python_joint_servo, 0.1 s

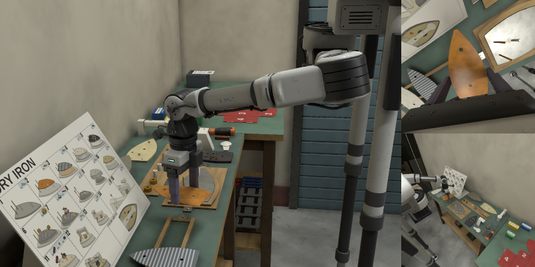R joints -94 100 102 118 88 74 -5, 585 257 886, 1 0 -100, -30 -95 -1, 82. Torso joints 669. Base. Camera 361 1179 1399, 18 -92 -36, -98 -18 -3
arm.servo_j([-1.644, 1.740, 1.786, 2.064, 1.529, 1.294, -0.096])
arm.gripper.move(0.082)
torso.move(0.669)
base.move(0.000, 0.000, 0.000)

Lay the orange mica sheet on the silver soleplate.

arm.servo_j([-1.589, 1.753, 1.759, 2.146, 1.519, 1.313, 0.196])
arm.gripper.move(0.078)
